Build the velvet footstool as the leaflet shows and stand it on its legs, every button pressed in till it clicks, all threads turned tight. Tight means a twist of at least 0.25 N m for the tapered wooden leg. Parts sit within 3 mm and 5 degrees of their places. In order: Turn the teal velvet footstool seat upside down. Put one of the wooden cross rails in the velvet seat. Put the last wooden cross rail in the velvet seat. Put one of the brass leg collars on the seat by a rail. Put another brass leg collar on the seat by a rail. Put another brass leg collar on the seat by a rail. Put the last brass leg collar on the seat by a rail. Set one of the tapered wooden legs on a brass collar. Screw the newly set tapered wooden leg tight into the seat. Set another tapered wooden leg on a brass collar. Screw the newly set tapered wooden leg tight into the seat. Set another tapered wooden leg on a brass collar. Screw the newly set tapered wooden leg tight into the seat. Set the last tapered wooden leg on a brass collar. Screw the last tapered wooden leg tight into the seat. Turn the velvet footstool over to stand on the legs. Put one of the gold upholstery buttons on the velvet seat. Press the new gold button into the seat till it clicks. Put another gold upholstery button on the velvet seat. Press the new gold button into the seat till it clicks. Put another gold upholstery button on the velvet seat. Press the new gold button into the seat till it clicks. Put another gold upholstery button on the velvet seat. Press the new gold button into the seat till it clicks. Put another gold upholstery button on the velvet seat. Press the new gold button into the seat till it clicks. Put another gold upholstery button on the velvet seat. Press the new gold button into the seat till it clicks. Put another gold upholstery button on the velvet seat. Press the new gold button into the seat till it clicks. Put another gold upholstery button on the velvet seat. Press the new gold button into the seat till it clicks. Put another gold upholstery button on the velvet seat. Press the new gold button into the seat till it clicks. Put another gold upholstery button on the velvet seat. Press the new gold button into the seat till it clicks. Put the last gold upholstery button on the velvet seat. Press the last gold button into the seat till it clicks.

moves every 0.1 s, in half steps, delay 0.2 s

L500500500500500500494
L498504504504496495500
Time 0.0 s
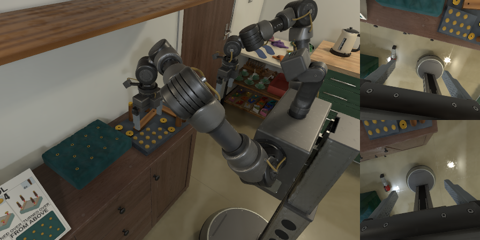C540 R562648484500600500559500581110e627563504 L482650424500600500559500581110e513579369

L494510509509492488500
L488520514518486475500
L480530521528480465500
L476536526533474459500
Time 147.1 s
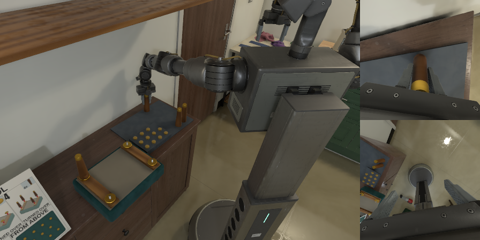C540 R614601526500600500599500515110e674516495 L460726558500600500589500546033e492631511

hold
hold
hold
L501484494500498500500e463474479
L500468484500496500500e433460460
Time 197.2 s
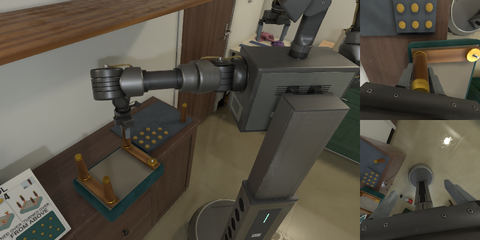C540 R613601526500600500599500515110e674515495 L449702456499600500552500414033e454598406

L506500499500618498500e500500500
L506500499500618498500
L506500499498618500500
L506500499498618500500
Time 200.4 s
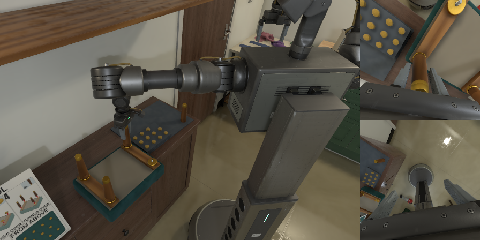C540 R614601526500600500599500515110e674516495 L450702456500600500480500402044e454598406

L500500500500388500500
L500500500500388500500
L500498500500386500500e501508496
L500498500500386500500
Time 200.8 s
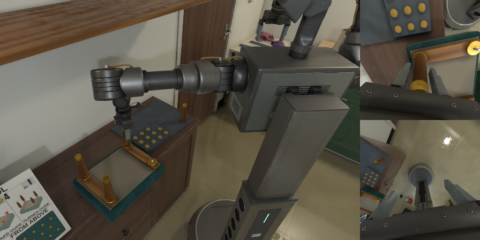C540 R614601526500600500599500515110e674516495 L450702456500600500556500417044e454599406

L500500500500388500500
L502500500500388500500
L502500500500388500500
L500500500500386500500e500508500
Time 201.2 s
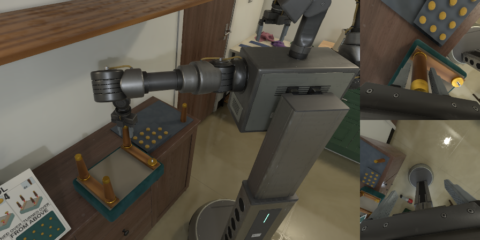C540 R614601526500600500599500515110e674516495 L450702456500600500598500482044e455600405

L500500500500386500500
L500498500500394500500
L500500500500430500500
L500500500
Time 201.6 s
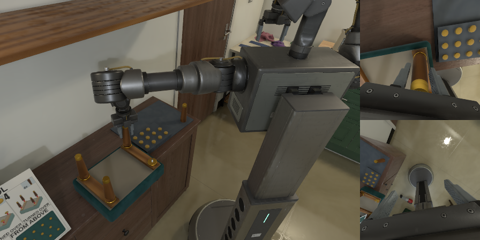C540 R614601526500600500599500515110e674516495 L450702456500600500582500558044e455601405

hold
L502498500500500500460
L502498500500500500460
L500500500500500500460
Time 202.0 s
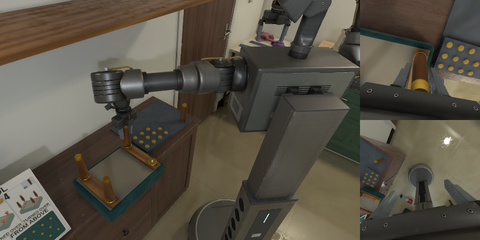C540 R614601526500600500599500515110e674516495 L450702456500600500560500580044e455601405

L500500502500500500467
hold
hold
hold
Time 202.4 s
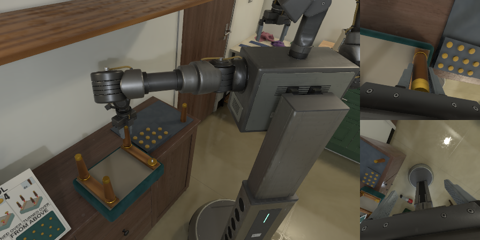C540 R614601526500600500599500515110e674516495 L450702456500600500560500580033e455601405

hold
L500500500500544500500e500504500
L500500500500590500500
L500500502500612500500
L500500502500612498500
L502500502500612498500e498500502
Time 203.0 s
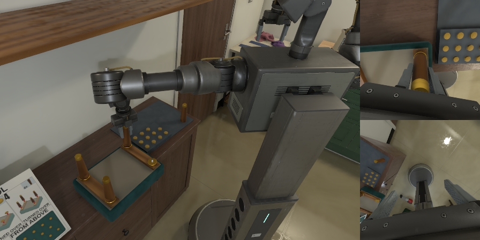C540 R614601526500600500599500515110e674516495 L450702456500600500586500551033e455601405

L502500502500614500500
L502500502500614498500
L502500502500614498500
L504500501500614498500e500502498
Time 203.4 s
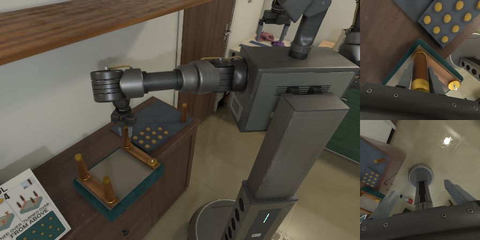C540 R613601526500600500599500515110e674515495 L449702456500600500597500475033e455600405

L504500501500614498500
L504500501500614498500
L504500501500614498500
L504500501500614498500
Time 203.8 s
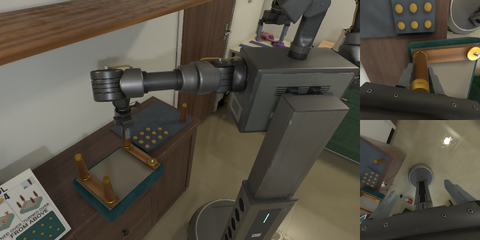C540 R613601526500600500599500515110e674516495 L449702456499600500549500413033e455600405

L506500499498612498500
L506500499498614500500e498498502
L506498499498614500500
L506498499498614498500
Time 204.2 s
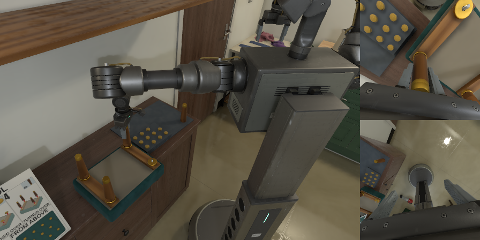C540 R613601526500600500599500515110e674516495 L449702456500600500473500404033e454598406

L504498497498612498500e499500504
L504498497498612500500
L504498497500612500500
L504498497500614500500
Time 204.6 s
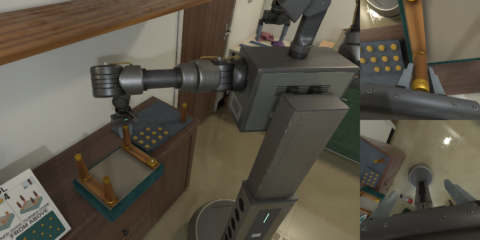C540 R613601526500600500599500515110e674515495 L449702457500600500412500452033e454597407

L504498497498614500500e500502498
L502498498498612500500
L502498498500612500500
L502498498500614500500
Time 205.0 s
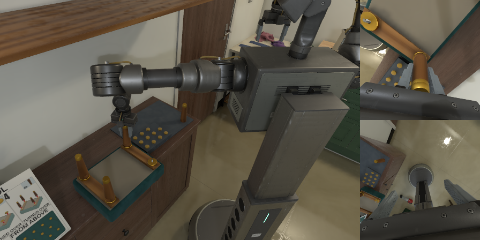C540 R613601526500600500599500515110e674516495 L450702457500600500405500530033e454597407

L502498498500608500511
L500498498500568500500
L500498498500528500500
hold
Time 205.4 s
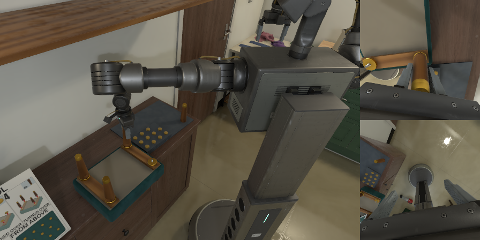C540 R614601526500600500599500515110e674516495 L450702456500600500451500587042e454596408

L502500500500492500500
L500500500500454500500
L500500500500414500500e501508494
L500500500500392500500
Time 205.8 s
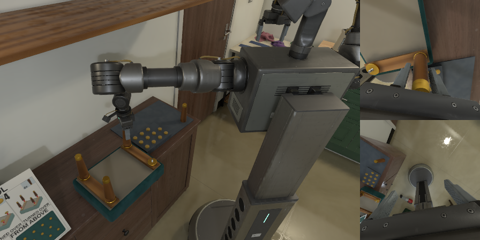C540 R613601526500600500599500515110e674516495 L450702456500600500451500587044e454595408

L500500502500388500500
L500500498498386500500
L502498500500386500500
L502498500500386502500e501506496
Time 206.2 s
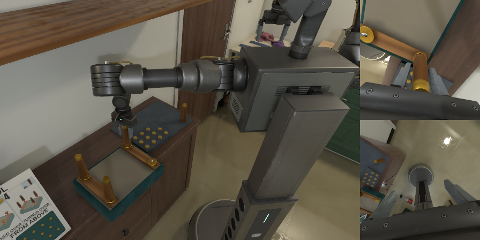C540 R614601526500600500599500515110e674516495 L450702456500600500405500532044e454597407

L500500500500388500500
L500500500500386500500
L500500500500388500500
L500500500500388500500e500506500
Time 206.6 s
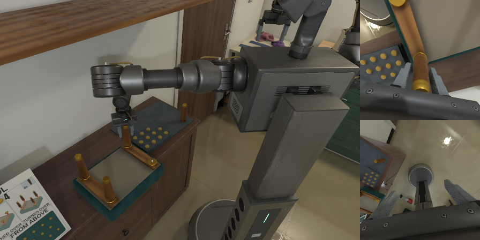C540 R614601526500600500599500515110e674516495 L450702456500600500411500454044e454597407

L500500500500388500500
L500500500500388500500
L502500500498388500500e500506498
L502498500500386500500
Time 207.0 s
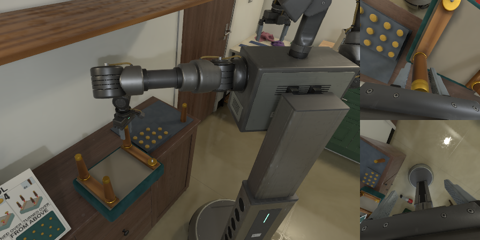C540 R614601526500600500599500515110e674515495 L450702456500600500470500405044e454598406

L500498500500386500500
L500500500500388500500e500506500
L500500500500386500500
L500500502500388500500
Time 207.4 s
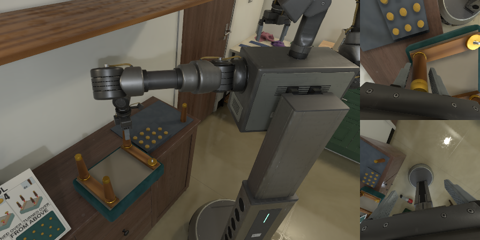C540 R614601526500600500599500515110e674516495 L450702456500600500548500412044e454598406

L500500500500386500500e501510496
L500498500500388500500
L500498500500386500500
L502498500500386500500
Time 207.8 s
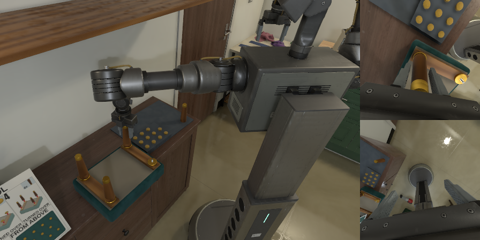C540 R614601526500600500599500515110e674515495 L450702456500600500596500473044e455600405

L502500500500386500500
L500500500500388500500e500508500
L500500500500394500500
L500500500500432500500
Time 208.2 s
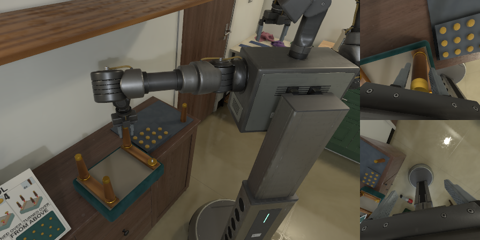C540 R614601526500600500599500515110e674516495 L450702456500600500587500550044e455600405

L502500498500472500500
hold
L500500500500500500460
L500500500500500500460
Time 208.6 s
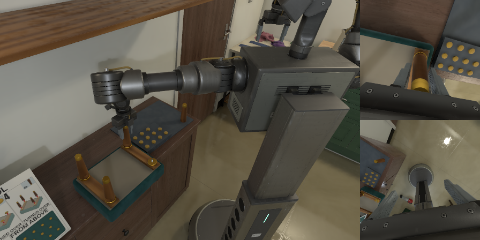C540 R613601526500600500599500515110e674516495 L450702456500600500560500580044e455601405

L500500500500500500460
hold
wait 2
L502500500500544500500
L502500500500590500500
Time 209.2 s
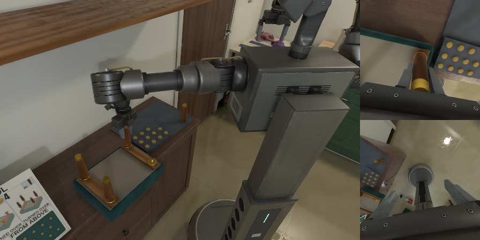C540 R614601526500600500599500515110e674516495 L450702456500600500560500580032e455601405

L502500500500612500500e500500500
L502500502500612500500
L502500502500614500500
L502498502500614500500
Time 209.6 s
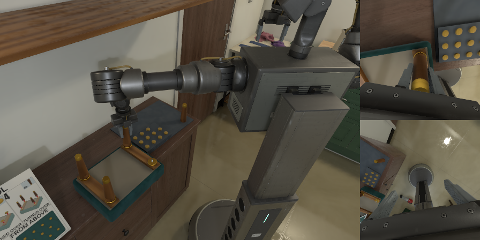C540 R613601526500600500599500515110e674516495 L449702456500600500591500542032e455600405

L502498502500614500500e499498504
L502498502500612500500
L502498502500612500500
L504498499500614500500e499496506
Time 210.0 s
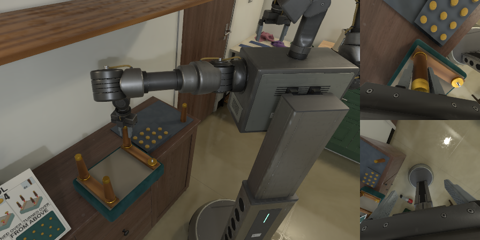C540 R613601526500600500599500515110e674516495 L449702456500600500594500465032e455599405

L504498499500614500500
L504498499498614500500e499500504
L504498499498614500500
L504498499500614500500
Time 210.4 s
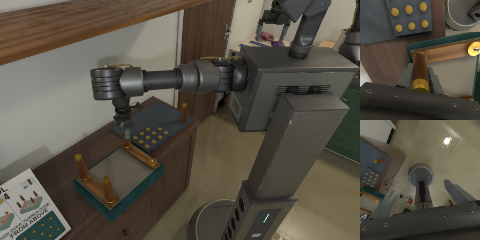C540 R613601526500600500599500515110e674515495 L449702456500600500541500409032e454598406

L504498499500614498500e499496504
L504498499498614498500
L504498499498614500500
L504498499500614500500e500498500
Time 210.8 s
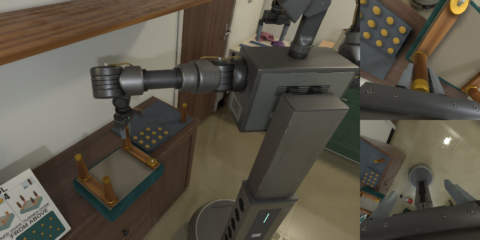C540 R613601526500600500599500515110e674515495 L449702456500600500463500407032e454598406

L504498499500614500500
L504498497500614500500
L504498497500614500500e500496500
L502498498498614500500
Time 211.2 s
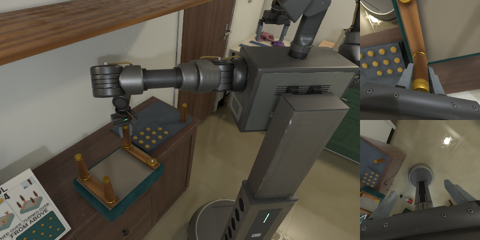C540 R613601526500600500599500515110e674516495 L449702457500600500408500461032e454597407

L502498498498612500500
L502498498500612500500e500502502
L502498498500614500500
L502498498500606500511
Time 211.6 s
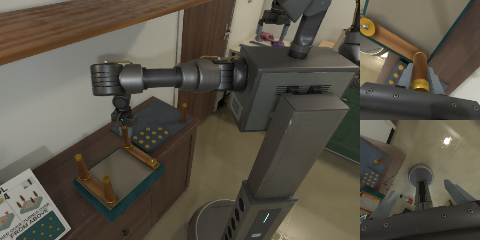C540 R613601526500600500599500515110e674515495 L449702457500600500408500539032e454596408

L502498498500568500500
L502498498500528500500
hold
L500498500500494500500
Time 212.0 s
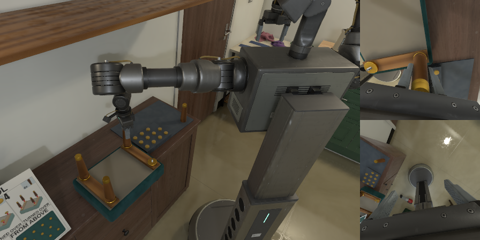C540 R613601526500600500599500515110e674516495 L450702456500600500453500588035e454596408

L500500502500456500500
L500500502500414500500
L500500502500392500500e501510494
L500500500500388500500
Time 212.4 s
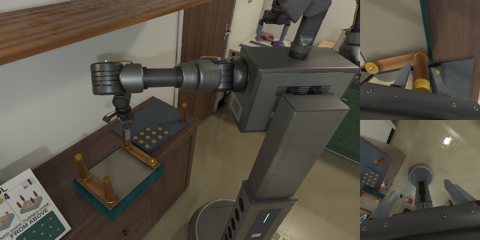C540 R614601526500600500599500515110e674516495 L450702456500600500446500584043e454596407

L500498500500386500500
L500498498500386500500
L500500500500388500500
L502500500500388500500
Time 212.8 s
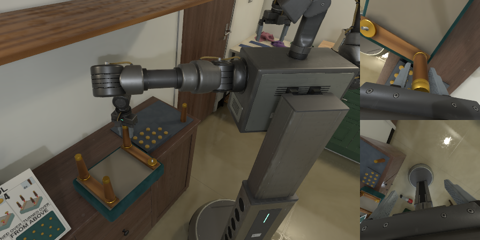C540 R614601526500600500599500515110e674516494 L450702456500600500402500522043e454597407

L502500500498388500500e499506496
L500500500498386500500
L500500500500386500500
L500500498500386500500
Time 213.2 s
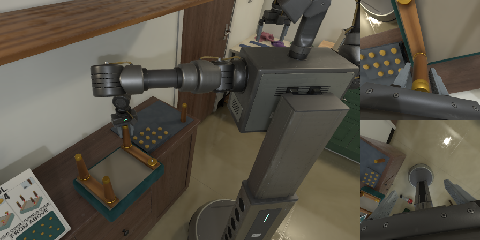C540 R614601526500600500599500515110e674516495 L450702456500600500416500446043e454597407

L500498500500388502500e501508496
L500498502500388502500
L500500500500388500500
L502500498500388498500
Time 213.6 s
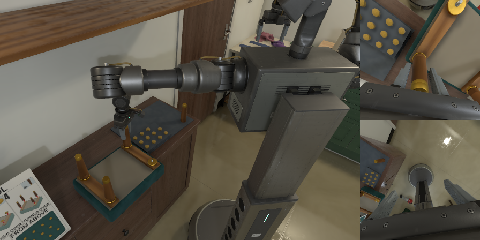C540 R614601526500600500599500515110e674516495 L450702456500600500481500402043e454598406

L502500500500386500500e500504500
L500500500500386500500
L500500502500386500500e500508498
L500500500500386500500
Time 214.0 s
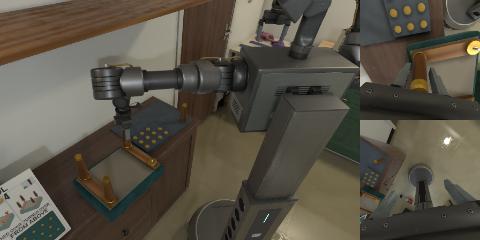C540 R614601526500600500599500515110e674516495 L450702456500600500556500417043e454599406

L500498500500386500500
L500500498500388500500e502506498
L500500500500388500500
L502500500500388500500
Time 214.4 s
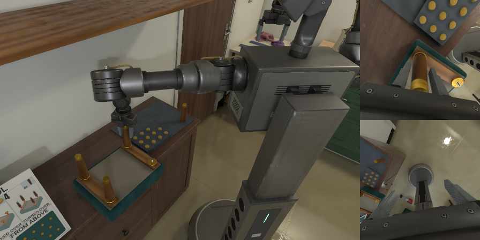C540 R614601526500600500599500515110e674515495 L450702456500600500599500483043e455600405

L502498500500386500500e500506500
L500498500500394500500
L500500502500432500500
L500500500500472500500
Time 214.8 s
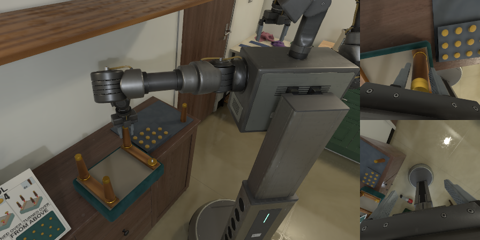C540 R614601526500600500599500515110e674516495 L450702456500600500581500558043e455601405

L500500500
L500500500500500500460
L502500500500500500460
L502498500500500500460
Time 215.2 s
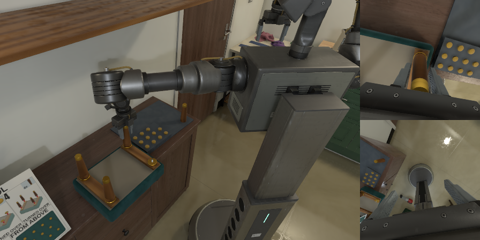C540 R614601526500600500599500515110e674515495 L450702456500600500560500580043e455601405

L500498500500502500460
hold
hold
hold
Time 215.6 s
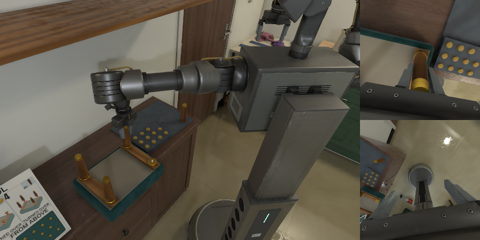C540 R613601526500600500599500515110e674515495 L450702456500600500560500580032e455601405

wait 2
L500498500500544500500
L500498500500588500500e500500500
L500498500500610500500
L500498502500612500500
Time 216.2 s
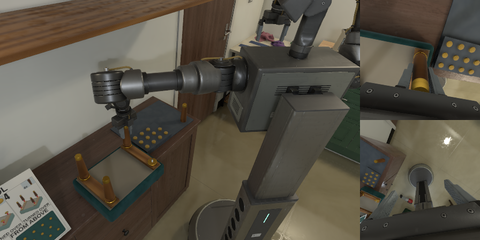C540 R613601526500600500599500515110e674515495 L450702456500600500568500573032e455601405

L502498502500612500500
L502498502500614500500e499498504
L502498502500614500500
L502498502500614500500
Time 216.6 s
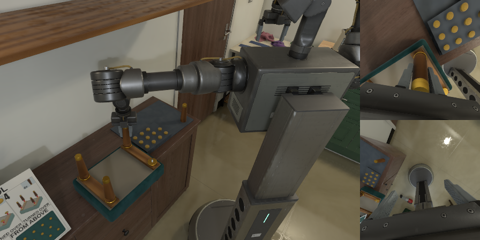C540 R613601526500600500599500515110e674516495 L449702456500600500600500505032e455600405

L502498502500614500500e500502500
L504498501500612500500
L504498501500612498500
L504498499500614498500
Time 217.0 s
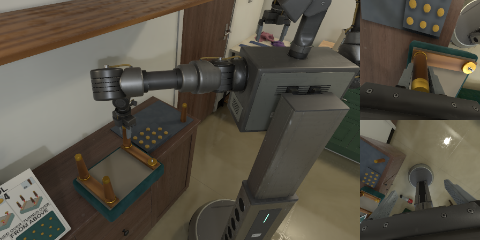C540 R613601526500600500599500515110e674516495 L449702456500600500572500431032e455599406

L504498499500614500500
L504498499498612500500e498498502
L504498499498614500500
L504498499498614498500
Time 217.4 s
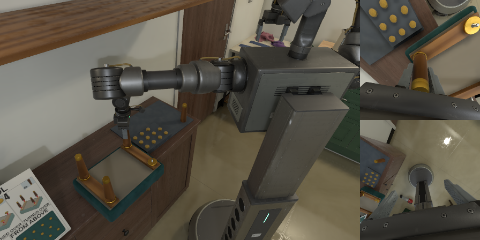C540 R613601526500600500599500515110e674516495 L449702456500600500502500400032e454598406

L504498499498612500500
L504498499498614500500e500502498
L504498497498614500500
L504498497498614500500
